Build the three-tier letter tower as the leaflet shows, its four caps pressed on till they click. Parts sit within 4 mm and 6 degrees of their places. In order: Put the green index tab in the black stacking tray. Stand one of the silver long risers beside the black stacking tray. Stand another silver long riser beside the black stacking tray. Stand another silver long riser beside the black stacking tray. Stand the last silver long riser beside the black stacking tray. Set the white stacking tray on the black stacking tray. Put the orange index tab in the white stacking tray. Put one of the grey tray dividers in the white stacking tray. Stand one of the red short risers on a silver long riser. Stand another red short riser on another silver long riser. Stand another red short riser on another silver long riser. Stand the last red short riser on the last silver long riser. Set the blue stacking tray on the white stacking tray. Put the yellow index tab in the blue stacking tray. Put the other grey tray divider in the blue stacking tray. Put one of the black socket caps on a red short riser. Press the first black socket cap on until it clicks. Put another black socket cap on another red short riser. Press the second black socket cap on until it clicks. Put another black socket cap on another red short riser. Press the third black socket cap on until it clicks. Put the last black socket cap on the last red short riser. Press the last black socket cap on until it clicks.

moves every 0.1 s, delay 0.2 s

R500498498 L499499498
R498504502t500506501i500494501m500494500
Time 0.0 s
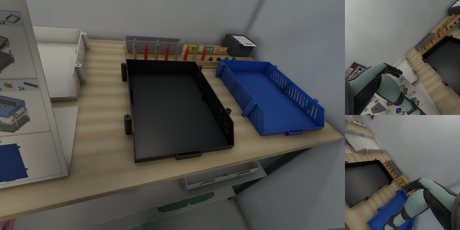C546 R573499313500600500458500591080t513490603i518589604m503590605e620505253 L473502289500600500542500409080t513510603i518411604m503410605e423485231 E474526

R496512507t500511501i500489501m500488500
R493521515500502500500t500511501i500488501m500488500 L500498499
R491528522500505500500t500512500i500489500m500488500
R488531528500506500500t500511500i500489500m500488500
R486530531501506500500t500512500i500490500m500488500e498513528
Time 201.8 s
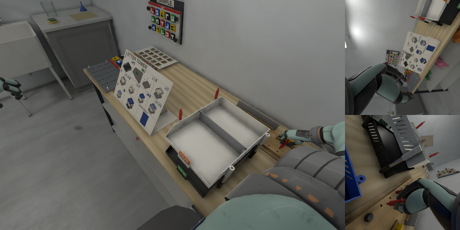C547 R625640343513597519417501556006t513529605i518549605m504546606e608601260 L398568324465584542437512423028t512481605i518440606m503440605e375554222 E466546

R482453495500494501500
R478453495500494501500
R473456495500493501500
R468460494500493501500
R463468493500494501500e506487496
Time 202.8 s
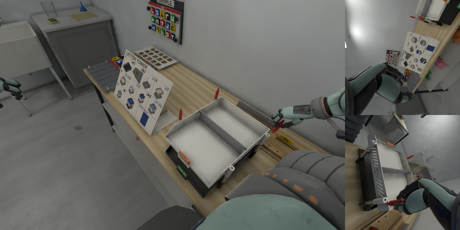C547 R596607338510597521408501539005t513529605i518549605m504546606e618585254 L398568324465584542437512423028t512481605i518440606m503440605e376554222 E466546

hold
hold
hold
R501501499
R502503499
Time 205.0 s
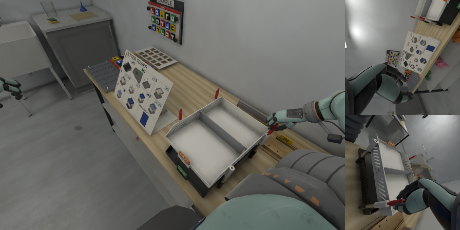C547 R596611338509597521407500538005t513529605i518549605m504546606e616588254 L398568324465584542437512423028t512481605i518440606m503440605e375554222 E466546

hold
hold
R499501499499500499500
R498504500498500499500
R499505500499500499500
R499504499
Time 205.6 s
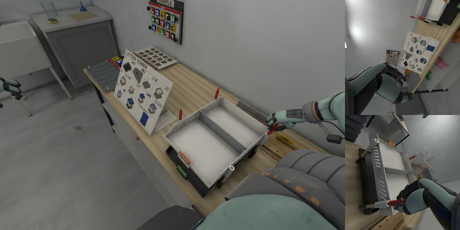C547 R596612338510598520407501538005t513529605i518549605m504546606e616588255 L398568324465584542437512423028t512481605i518440606m503440605e375554222 E466546

R499502499
hold
hold
R500498499t499501500i500500501m499500500
Rt501500500i500500501m500499500
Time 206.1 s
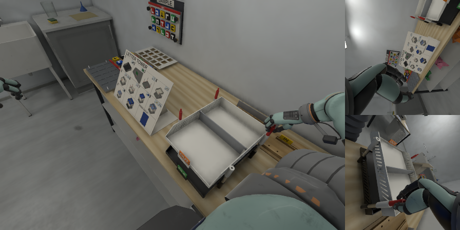C547 R595614339510598519407502538005t513529605i518549605m504546606e616589255 L398568324465584542437512423028t512481605i518440606m503440605e375554222 E466546

R500497499t500499500i500501500m500501500
Rt500499500i500501499m501501500
R500497499t500498499i500503499m500502499
R500496499t500498500i500503500m500503500
R500494499t499493499i500509500m500511499e501499502
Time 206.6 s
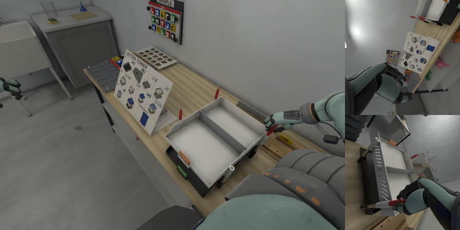C547 R595613339510598519407502538010t514527605i518551605m504548606e616589254 L398568324465584542437512423028t512481605i518440606m503440605e375554222 E466546

R500492499t499491500i500510501m500512500e502497503
R499485499i500507500e505491503
R500477500t500497500e508485503
R505472505500501500500e510481508
R511473511500502500500i499500500e509483514
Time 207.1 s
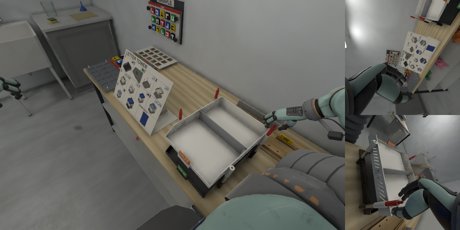C547 R595607339510598519407502538029t513518605i518561605m504560605e619584255 L398568324465584542437512423028t512481605i518440606m503440605e375554222 E466546

R519490520500504500500
R526511527500506500500
R525528526501506500500
R520539521501506500500
R515545516501507500500
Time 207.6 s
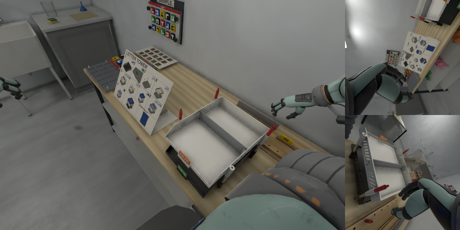C547 R607609351511598518411501546030t513518605i517561605m504560605e620583265 L398568324465584542437512423028t512481605i518440606m503440605e375554222 E466546

R512547511501507499500e481532508
R509547509501506499500e479532507
R507546507501506499500
R505538505501505499500
R503527503501503500500
